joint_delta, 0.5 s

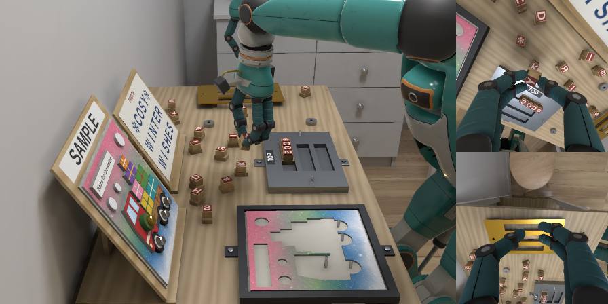R joints 101 97 -65 112 104 -91 -133, 450 -351 954, 1 0 -100, -99 10 -1, 21, tips 0 -20 146, 12 18 147, -12 19 147. L joints 129 54 -93 92 -73 78 -5, 549 89 942, 7 -4 -100, 38 -92 6, 16, tips 0 17 146, 12 -16 147, -12 -15 147. Torso joints 397. Base. Camera 759 965 1408, -17 -86 -49, -98 20 -1

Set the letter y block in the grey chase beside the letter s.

R500500500500500500500501t500500500i500500500m500500500 L521550503684397488155498t500499500i500501499m500500500 B500500500
